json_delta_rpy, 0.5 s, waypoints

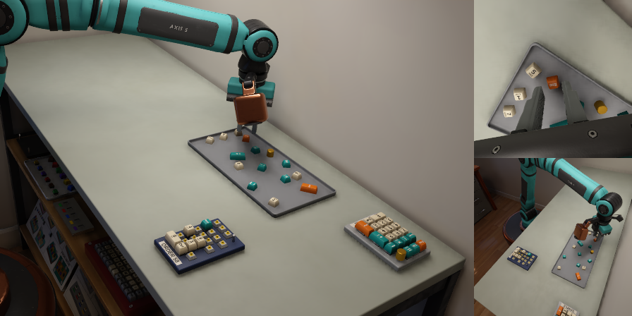R 785 -147 42, -1 0 -100, 80 -60 0, 26. Camera 138 -1164 658, 45 73 -51, 87 -48 8

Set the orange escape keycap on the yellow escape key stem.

{"arm": {"position": {"x": 0.6, "y": 1.2, "z": -24.1}, "rotation": {"roll": 0.2, "pitch": -0.1, "yaw": -0.4}}}
